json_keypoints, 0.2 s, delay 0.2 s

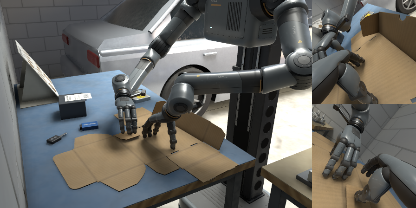R 588 32 844, 18 47 -86, 32 80 50, 51, tips 16 12 124, 26 79 125, 6 79 125, -15 79 121. L 504 111 817, 2 -2 -100, -11 99 -3, 96, tips 18 9 122, 29 -106 123, 6 -107 125, -18 -107 121. Base. Camera 975 833 1306, -49 -79 -38, -85 53 -1
{"right": {"points": [566.0, -24.7, 947.4, 576.3, 3.2, 825.8, 599.0, 59.9, 861.3], "thumb": [15.7, 11.6, 123.5], "index": [26.4, 78.6, 125.2], "middle": [5.6, 79.1, 125.1], "ring": [-15.4, 79.0, 121.4]}, "left": {"points": [502.1, 113.9, 936.9, 498.0, 168.7, 815.5, 510.8, 53.5, 818.5], "thumb": [17.8, 9.2, 121.7], "index": [29.1, -106.0, 123.5], "middle": [5.6, -106.6, 124.7], "ring": [-18.0, -107.0, 121.0]}, "base": [0.0, 0.0, 0.000]}

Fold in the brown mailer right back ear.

{"right": {"points": [567.6, -24.0, 941.7, 578.5, 5.6, 821.1, 600.2, 59.6, 855.2], "thumb": [17.4, 15.2, 124.2], "index": [26.3, 78.8, 125.2], "middle": [5.6, 79.2, 125.1], "ring": [-15.8, 78.8, 121.3]}, "left": {"points": [502.2, 113.7, 927.8, 495.9, 171.0, 807.6, 508.5, 55.8, 807.9], "thumb": [17.4, 8.3, 122.2], "middle": [5.6, -103.1, 125.8]}}
